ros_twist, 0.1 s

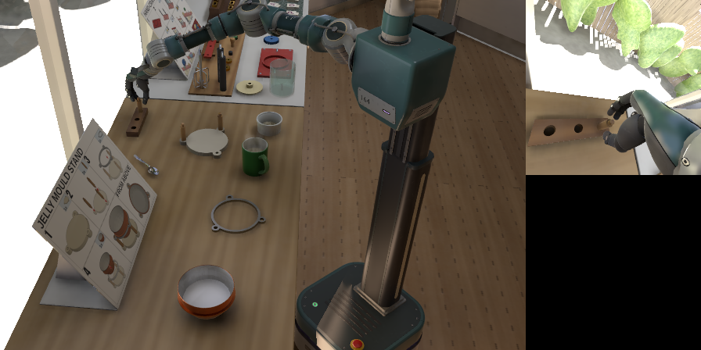R 421 -748 69, 0 1 -100, 30 -95 -1, 30, tips 14 24 124, 24 69 126, 6 69 125, -10 40 66, -21 39 59. Base. Camera 1177 898 1168, -48 -61 -63, -79 61 2

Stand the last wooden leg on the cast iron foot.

twist: {linear: {x: -0.006, y: -0.007, z: -0.054}, angular: {x: 0.00, y: 0.00, z: 0.00}}
gripper: {position: 0.030}
thumb: {thumb_x: 0.000, thumb_y: 0.000, thumb_z: 0.000}
index: {index_x: 0.000, index_y: 0.000, index_z: 0.000}
middle: {middle_x: 0.000, middle_y: 0.000, middle_z: 0.000}
ring: {ring_x: 0.000, ring_y: 0.000, ring_z: 0.000}
little: {little_x: 0.000, little_y: 0.000, little_z: 0.000}
cmd_vel: {linear: {x: 0.000, y: 0.000}, angular: {z: 0.00}}
